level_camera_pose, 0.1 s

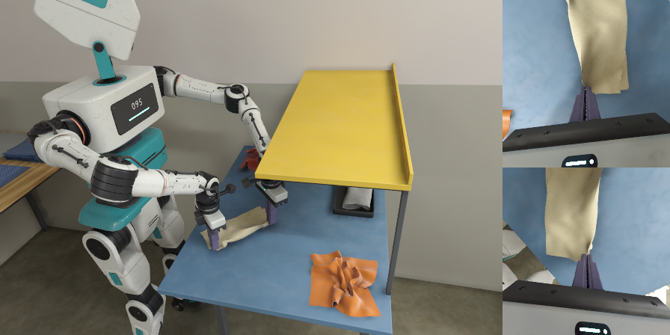R -191 815 869, -4 100 9, 48 10 -87, 2. L -1 815 976, -5 99 9, -49 -10 87, 2. Base. Camera 841, -4 52 85, 100 9 0
R452704467496600509548510413002 L500704494495599509451490587002 B500500500

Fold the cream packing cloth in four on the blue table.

R453704467496600509548510413000 L500704494495599509451490587000
